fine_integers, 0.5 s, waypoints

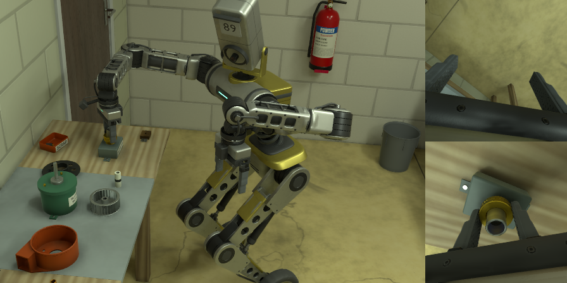R 476 -163 64, 0 0 -100, 0 -100 0, 45. L 331 400 185, 0 0 -100, 0 100 0, 110. Base. Camera 1035 1450 1028, -45 -74 -50, -87 50 5
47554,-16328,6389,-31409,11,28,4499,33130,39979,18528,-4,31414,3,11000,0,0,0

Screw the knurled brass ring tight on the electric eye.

47557,-16233,6418,-27106,15851,18,3487,33133,39997,18500,-6,31414,-2,11000,19,2,10
